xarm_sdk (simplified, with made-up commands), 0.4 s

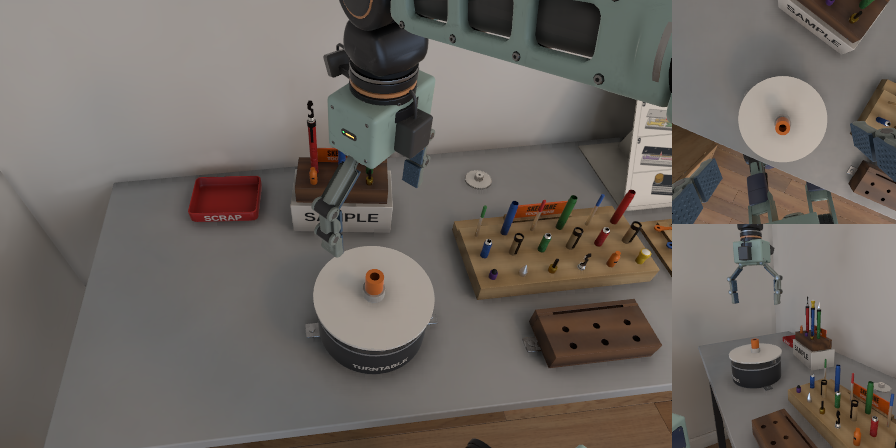R 425 -95 251, 0 0 -100, 0 -100 0, 138. Base. Camera 183 225 695, 45 -47 -76, -73 -68 -2
arm.set_servo_cartesian([425.3, -94.5, 250.6, 180.0, 0.0, 0.0])
arm.set_gripper_position(850)
base.move(0.0, 0.0, 0.0)

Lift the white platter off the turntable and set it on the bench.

arm.set_servo_cartesian([420.6, -91.0, 226.1, 180.0, 0.0, 0.0])
arm.set_gripper_position(608)
